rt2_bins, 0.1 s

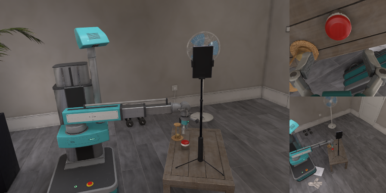R 162 778 544, 0 1 -100, 78 -62 0, 69. Camera 1517 244 1295, -94 17 -31, 20 98 -6

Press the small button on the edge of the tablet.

0 128 128 137 128 128 128 4
